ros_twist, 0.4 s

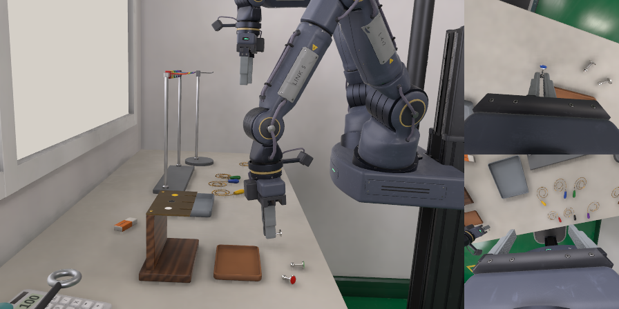R 438 80 334, 0 0 -100, 0 -100 0, 110. L 339 428 34, -11 -4 -99, -32 95 -1, 7. Camera 313 1283 366, 13 -97 -20, -99 -14 4

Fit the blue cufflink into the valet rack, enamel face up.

right_twist: {linear: {x: 0.000, y: 0.000, z: 0.000}, angular: {x: 0.00, y: 0.00, z: 0.00}}
right_gripper: {position: 0.110}
left_twist: {linear: {x: 0.012, y: 0.029, z: 0.078}, angular: {x: -0.17, y: 0.32, z: 0.62}}
left_gripper: {position: 0.000}
